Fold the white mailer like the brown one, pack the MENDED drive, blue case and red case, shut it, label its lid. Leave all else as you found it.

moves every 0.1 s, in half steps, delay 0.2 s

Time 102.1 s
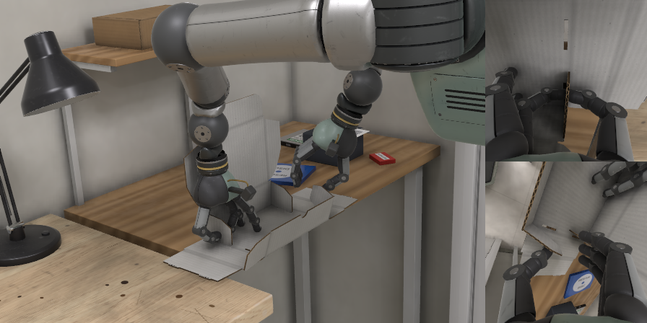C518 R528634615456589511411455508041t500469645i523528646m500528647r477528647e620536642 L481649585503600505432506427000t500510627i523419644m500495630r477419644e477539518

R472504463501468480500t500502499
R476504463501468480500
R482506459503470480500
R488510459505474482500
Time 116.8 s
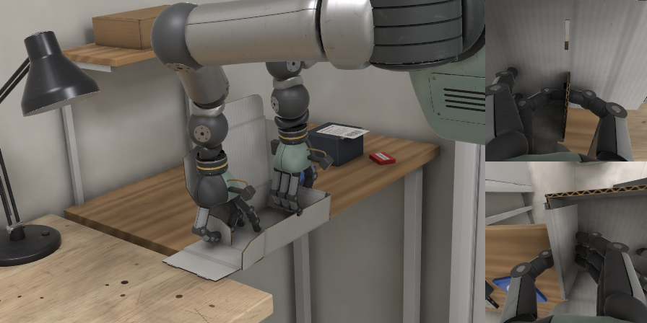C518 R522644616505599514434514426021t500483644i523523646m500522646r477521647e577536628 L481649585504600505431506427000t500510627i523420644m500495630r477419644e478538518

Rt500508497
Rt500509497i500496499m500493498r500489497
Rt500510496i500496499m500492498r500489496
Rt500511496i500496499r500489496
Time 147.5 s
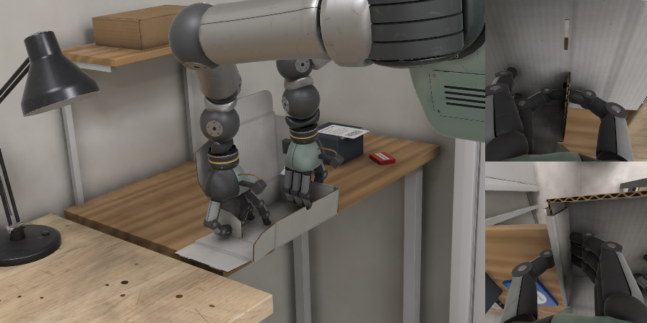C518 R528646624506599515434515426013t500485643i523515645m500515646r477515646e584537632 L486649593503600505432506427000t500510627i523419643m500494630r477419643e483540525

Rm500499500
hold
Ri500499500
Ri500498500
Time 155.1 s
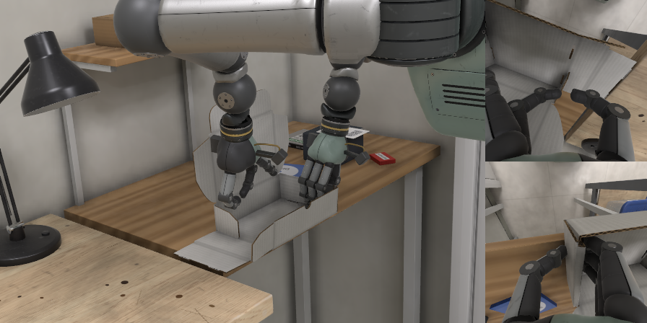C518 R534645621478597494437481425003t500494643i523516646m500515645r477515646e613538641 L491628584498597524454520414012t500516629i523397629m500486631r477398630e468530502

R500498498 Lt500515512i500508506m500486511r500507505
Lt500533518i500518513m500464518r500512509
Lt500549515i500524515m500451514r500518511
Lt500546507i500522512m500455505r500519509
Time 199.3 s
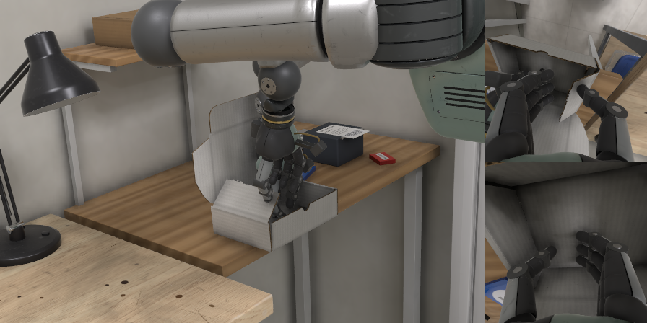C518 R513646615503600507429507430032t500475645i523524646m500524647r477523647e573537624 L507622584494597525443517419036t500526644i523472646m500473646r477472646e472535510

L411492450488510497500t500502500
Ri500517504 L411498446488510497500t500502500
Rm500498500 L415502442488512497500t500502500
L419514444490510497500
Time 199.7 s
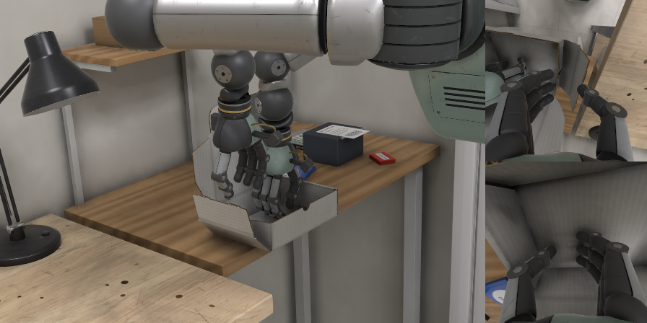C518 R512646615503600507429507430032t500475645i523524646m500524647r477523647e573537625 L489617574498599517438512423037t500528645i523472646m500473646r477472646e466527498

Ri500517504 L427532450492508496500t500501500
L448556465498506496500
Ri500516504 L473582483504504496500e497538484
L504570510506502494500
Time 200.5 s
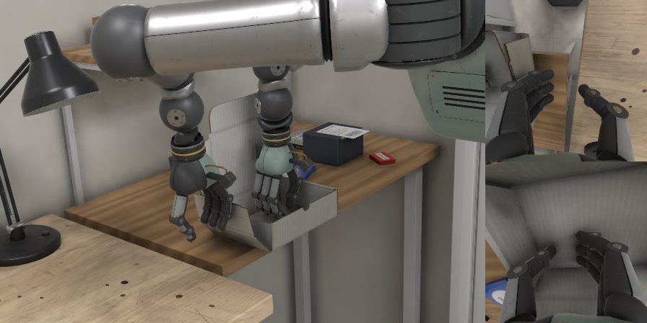C518 R512646615503600506429506430030t500475645i523524646m500522647r477523647e573537625 L475632567507599515432516428039t500529645i523472646m500473646r477472646e463534487

L568482573496500502500
L561492567489500511500e548486612
L549508554481498519500i500499500
Rm500501500 L530524533477498523500i500498501
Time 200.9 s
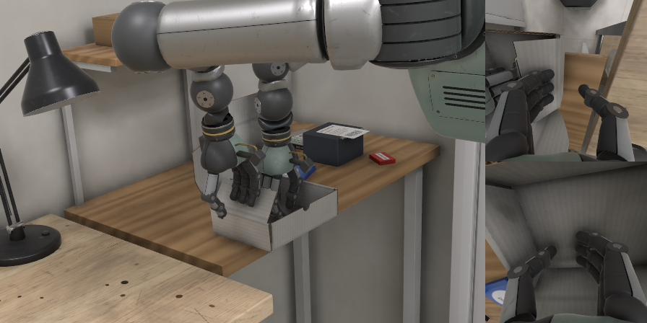C518 R512646615503600506429506430029t500476645i523524646m500522647r477523647e573537625 L489628582508598516432517428039t500529645i523473646m500473646r477472646e467535500

Ri500515504 L517540517479498521500i500496501m500498500
Rt500499500 L506544506485500515500e551506564
L498534496492500508500i500495502m500499500e528498533
L496518496e508502508
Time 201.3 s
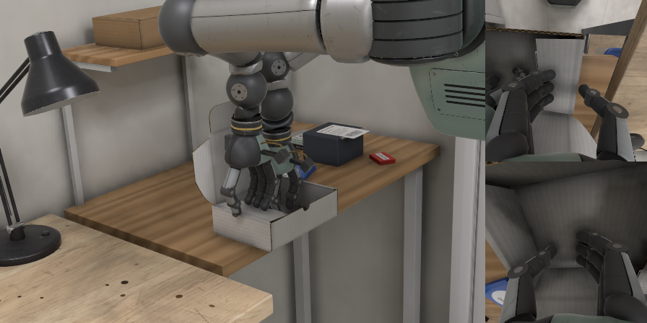C518 R512646615503600506429506430029t500476645i523524647m500523647r477523647e573537624 L495634589494600500432496427039t500529645i523474646m500472646r477472646e480534522

Li500497501e502502500
L498504496
Ri500514504
Rt500499499
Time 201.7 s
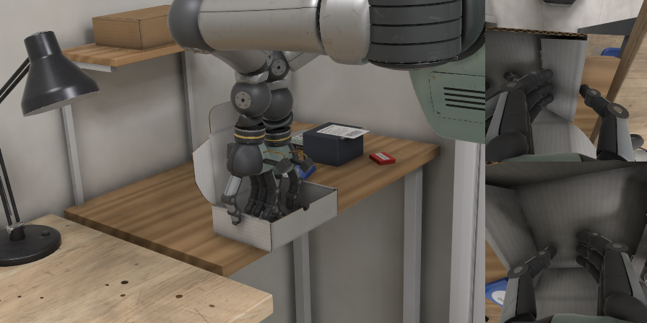C518 R512646615503600506429506430030t500476645i523524646m500523647r477523647e573537625 L494637588492600498432493427040t500530645i523471647m500472646r477472646e483534526

R506496500504498502500 L498506496t500496500i500504500m500503500r500503500
R506462498502496504500 L494514496500498500500t500495500i500505500m500504500r500504500
R506430500500494506500t500498500e529468523 L492520496498498502500t500495500i500505500m500504500r500504500e510502509
R512414503498494508500t500499500i500494498 L496522494496498506500t500501500i500500499m500499500r500504500e519500519
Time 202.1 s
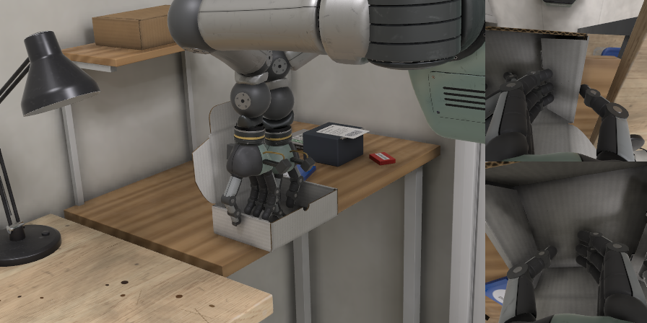C518 R513645615502600506430506429030t500476644i523531649m500523647r477523647e573537625 L494638589492600498432493427038t500529645i523471647m500473646r477473646e483534526

R533430510494494508500t500500501i500488497 L498524492494500508500t500501500i500499500r500504500e523508521
R557456521492496508500i500488497 L498526490494500506500t500495499i500503500m500502500r500501500e521516521
R566486529494500506500i500492498 L496520490494500504500t500493499i500504500r500501500
R560524529 L498512494r500501500
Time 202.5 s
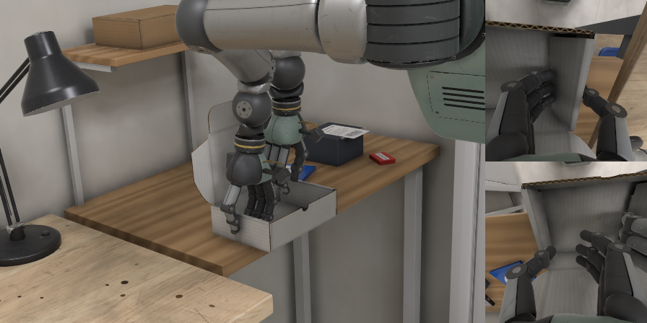C518 R517630617496600503433500426031t500475645i523528648m500523647r477523647e583529632 L493643588488599495433489427036t500528645i523473646m500474646r477477646e486534529

R539552524500500498500i500498499 Lt500494499m500503500r500502500
R521570515504500496500 L498504494t500494498i500503499r500504499
R508558506504500496500 L498502494t500493498i500504499m500503499
R504528500 L498502494t500492498i500504499m500503499r500504499
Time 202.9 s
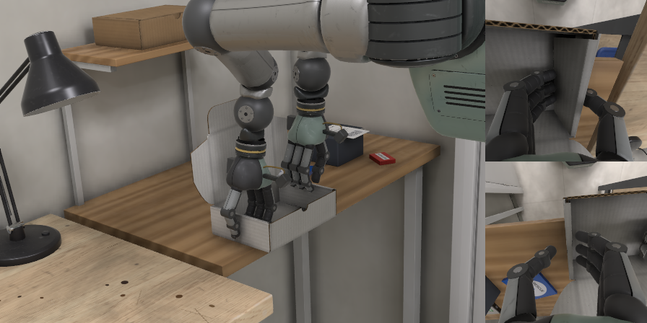C518 R528637623495600502433498426031t500475645i523523647m500523647r477523647e596531638 L492645587487599493433486427029t500524645i523476646m500477646r477478646e488535530

R504506500 Li500504499m500504499r500505499
L500498494t500493498i500505499m500505499r500506499
Rm500499500 Lt500493498i500506499
Lt500492498i500507499m500506499r500507499
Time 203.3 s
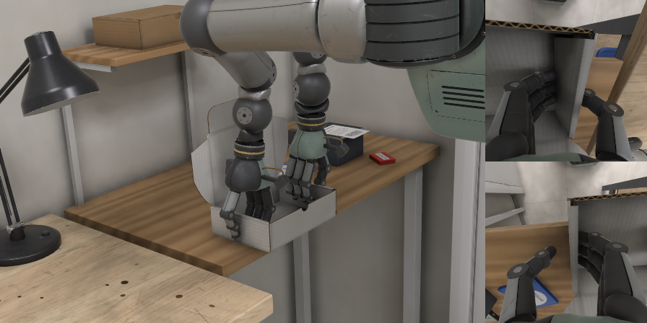C518 R529643624496600503433500426031t500475645i523524647m500524647r477524647e595535637 L492645587487599493433486427025t500520644i523477646m500478646r477479646e488536530

L496500496t500491497r500507498
Rr500499499 Lt500490497i500507499m500507499r500508498
Ri500498500m500498499 Lt500489496i500508498m500507498r500509497
Rr500498499 Lm500508498
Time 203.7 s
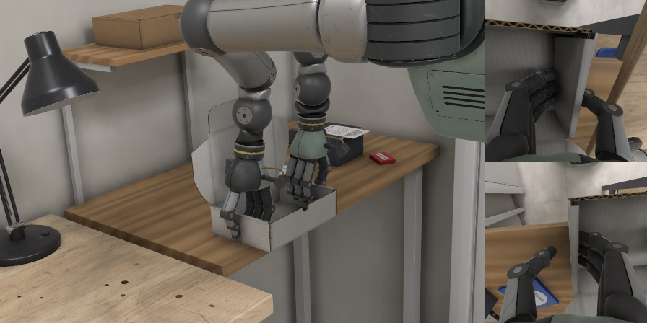C518 R529642624496600503433500426031t500475645i523524647m500524647r477524647e595535637 L492645587487599493433486427023t500519644i523478646m500479646r477480646e487536530

Lt500488496i500509498r500510497
R498500502r500498500 L496500498t500487495
R492498508 L492498504
R489498513i500497500m500498500r500498500 L489498511t500486495i500509497m500509497r500510497
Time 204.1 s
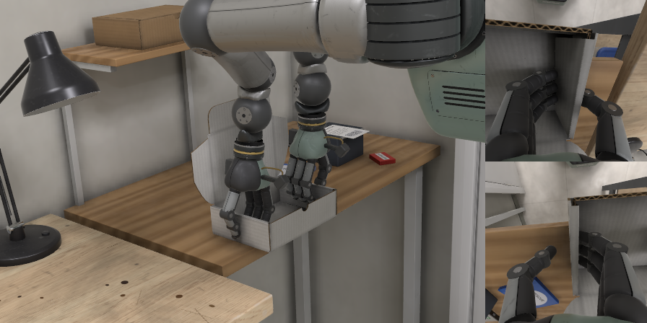C518 R529643624496600503433500426031t500475645i523524647m500524647r477524646e595535637 L492645587487599493433487427022t500519644i523479646m500480646r477481646e487536530

R489498515 L487500513t500484494i500510497m500510497r500511497
R489498517m500497500r500498500 L487500513500498502500
R489498517 L489498513t500483494i500511497m500511497r500512497
R489498515i500498499 L489498513t500483493i500511497m500511497r500513496
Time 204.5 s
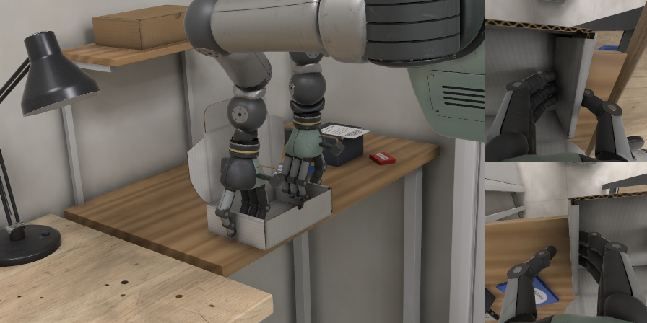C518 R526643627496600503433500426031t500475645i523523647m500523647r477523647e593535637 L489645590487599493434486426020t500518644i523480646m500480646r477481646e489536531

R489498515500498500500 L489498515t500483493i500512497m500511497r500513496
R487498515m500499499r500501500 L491498514t500483493i500512496m500512496r500513495
R487498513i500501500m500501500r500501500 L491498514t500484493i500511496m500511496r500513495
R487498513 L489498513t500486494i500511496m500511496r500512495
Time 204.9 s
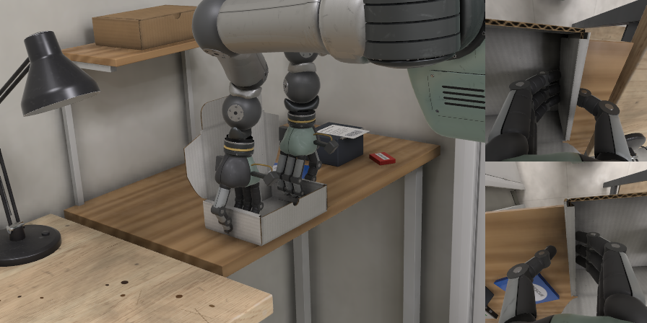C518 R524643631496600503433500425029t500475645i523521646m500521647r477522647e592535636 L487645593487599493434486426009t500512642i523485646m500485645r477486645e492537534

R489498515 L489498513t500485493r500513495
R489498515i500501500m500501500 L491498512500498500500i500511496m500511496r500513495
R489498513m500501500 L491498514t500483492m500511496r500513495
R489498513 L489498515t500482492i500511496m500512496r500514495
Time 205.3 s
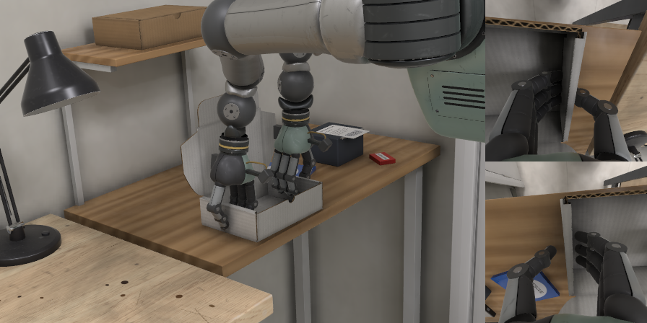C518 R521643635496600503433500425029t500475645i523522646m500522647r477523647e590535635 L484645597487599493434486426005t500510642i523487645m500488645r477488645e495538536

R489498515502498500500 L489498513
R491498510 L492498508t500481490i500513495m500513495r500515494
hold
R500498498
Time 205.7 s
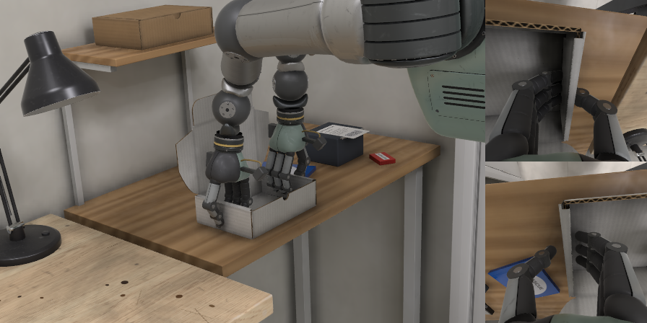C518 R518643639496600503434500425030t500475645i523523646m500523647r477523647e587536634 L482645601487599493434486426004t500510642i523487645m500488645r477488645e500540539

L500498494
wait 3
L502498494
R502496496 L501496490
hold
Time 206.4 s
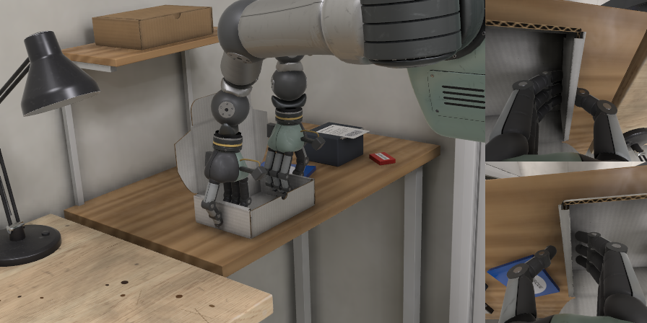C518 R518643639496600504434500425030t500475645i523523646m500523647r477523647e586536633 L481645601487599493435486426004t500510643i523488645m500488645r477489645e501541540

R502496496 L499496490
L502498494
hold
Lt500480490m500514494r500515493
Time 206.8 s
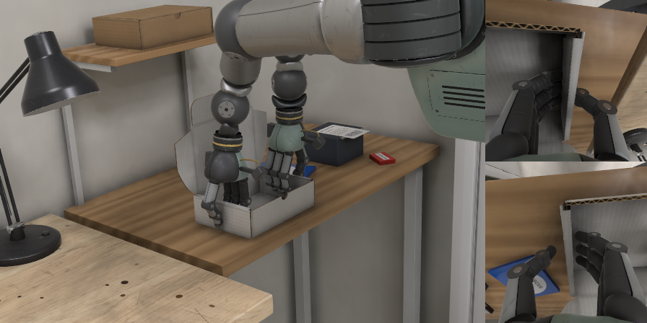C518 R518643639496600503434500425030t500475645i523523646m500523647r477523647e587536633 L481645600487599493435486426004t500510642i523487646m500488645r477489645e500540539

L502500494498500502500
L502506494494498506500
L502510496490498508500
L502510496488498509500
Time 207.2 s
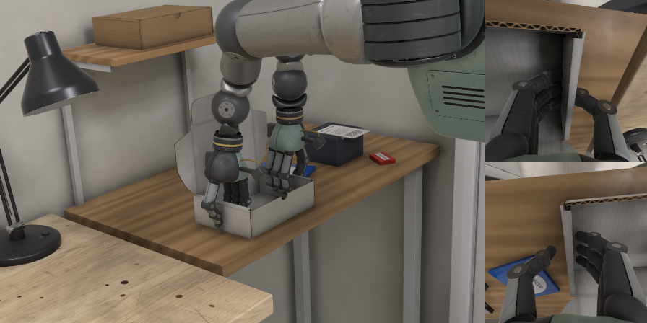C518 R518643639496600504434500425030t500475645i523523646m500523647r477523647e587535633 L481645600486599492435485426004t500510643i523487646m500488645r477489645e501540540

L502510498492500508500
hold
L502510494
hold
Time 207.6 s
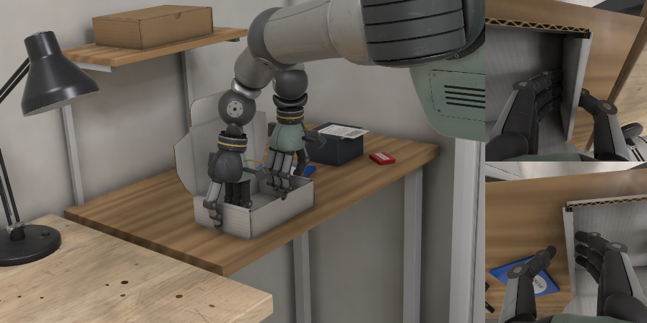C518 R519642639496600504434500425030t500475645i523523646m500523647r477523647e587536633 L481646601481597486437477426004t500511643i523488645m500489645r477490645e513546545

hold
L501514490
L499518490
L499520490t500476487m500511496r500511496
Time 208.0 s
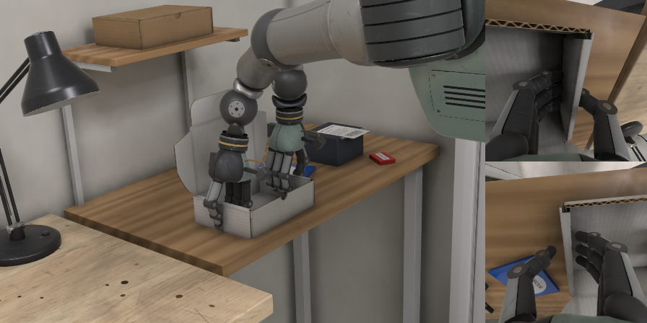C518 R518642638496600504434500425030t500475645i523523646m500523647r477523647e586536633 L481646601480597486437476426004t500511643i523489645m500489645r477490645e514546546

L499522490
L499522490
hold
hold
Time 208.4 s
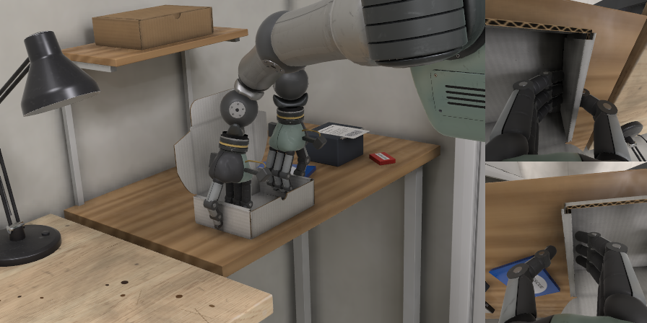C518 R519642638496600504434500425030t500475645i523523646m500523647r477523647e586536633 L481646601480597486437476426004t500511643i523489644m500490644r477490644e515547546

Lt500482490i500508497m500508497r500508497
Lt500493497i500503499m500503499r500503499
Lt500501500i500499500m500499500r500499500
hold
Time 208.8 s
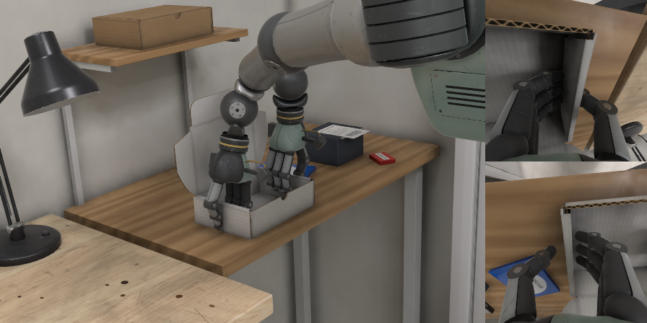C518 R518642638496600504434500425030t500475645i523523646m500523647r477523647e586536633 L481647601480597486437476426004t500512643i523490644m500490644r477490644e516548546

Li500497502m500498501r500498501
Lt500499499m500497501
Lt500501499i500493503m500494502r500495501
Li500492503m500493502r500494501
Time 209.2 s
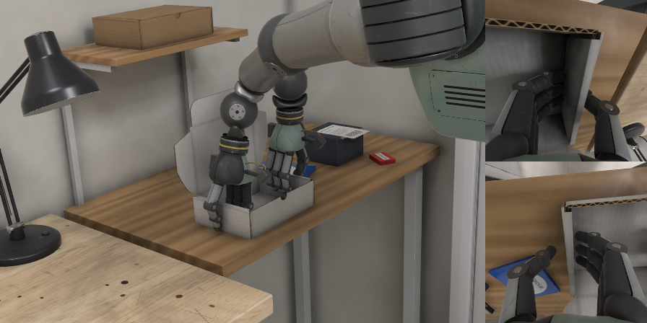C518 R518643639496600503434500425030t500475645i523523646m500523647r477523647e586536633 L482648601480597486437476426007t500515644i523491642m500491643r477490644e516548546

Li500491503m500492502r500493501
Li500490504m500492503r500493502
Li500490505m500491503r500493502
Li500490505
